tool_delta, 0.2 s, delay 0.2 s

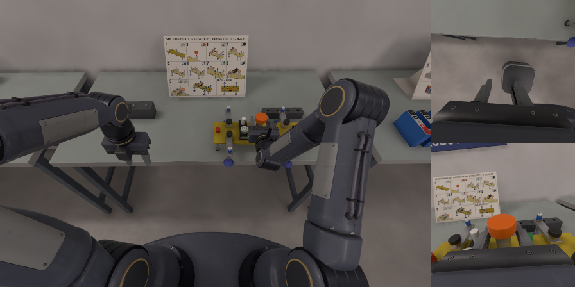R 183 604 565, 2 17 99, 100 0 -2, 51. L -240 529 318, 0 100 0, 100 0 -3, 48. Base. Head 1 54. Camera 1596, 0 81 59, 100 0 0

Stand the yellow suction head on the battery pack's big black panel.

R500500500501500500460 L500500500 B500500500
